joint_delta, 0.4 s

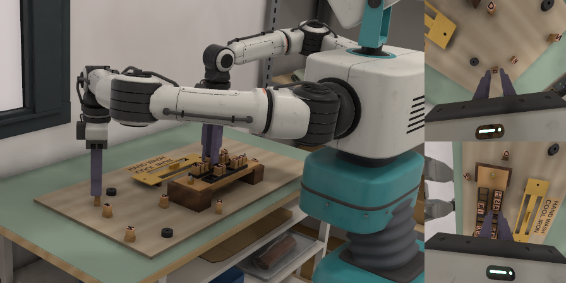R joints 101 3 -101 83 102 -81 -16, 437 47 96, 0 0 -100, 100 8 0, 15. L joints 93 48 -100 78 94 -83 -99, 540 330 55, -1 0 -100, -79 62 0, 27. Torso joints 358. Base. Camera -451 1110 615, 61 -73 -32, -75 -66 8

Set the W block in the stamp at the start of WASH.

R491499495501491508503493 L484498499497493515500500 B500500500
